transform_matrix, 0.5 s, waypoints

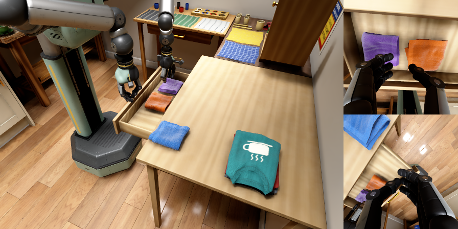R 482 -234 942, -1 0 -100, -71 -71 0, 0, tips 0 -8 144, 23 3 146, 0 6 148, -23 2 146. L 495 117 815, 0 0 -100, -2 -100 0, 35, tips 0 27 145, 23 -25 147, 0 -26 147, -23 -25 146. Base. Camera 905 -811 1508, -27 66 -70, 92 38 1
right matrix: 0.707 -0.707 -0.007 0.482 -0.707 -0.707 0.004 -0.234 -0.008 0.002 -1.000 0.942; gripper: 0.000; thumb: 0.000 -0.008 0.144; index: 0.023 0.003 0.146; middle: 0.000 0.006 0.148; ring: -0.023 0.002 0.146
left matrix: 1.000 -0.017 -0.005 0.495 -0.017 -1.000 -0.003 0.117 -0.005 0.003 -1.000 0.815; gripper: 0.035; thumb: 0.000 0.027 0.145; index: 0.023 -0.025 0.147; middle: 0.000 -0.026 0.147; ring: -0.023 -0.025 0.146
base: 0.000 0.000 0.000

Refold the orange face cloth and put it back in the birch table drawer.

right matrix: 0.713 -0.701 -0.001 0.482 -0.701 -0.713 0.005 -0.234 -0.004 -0.003 -1.000 0.941; thumb: 0.000 -0.006 0.145; index: 0.023 0.002 0.146; middle: 0.000 0.002 0.146; ring: -0.023 0.003 0.146
left matrix: 1.000 -0.016 -0.008 0.496 -0.017 -1.000 -0.006 0.115 -0.008 0.006 -1.000 0.818; gripper: 0.066; thumb: 0.000 0.048 0.149; index: 0.023 -0.059 0.148; middle: 0.000 -0.048 0.150; ring: -0.023 -0.058 0.148
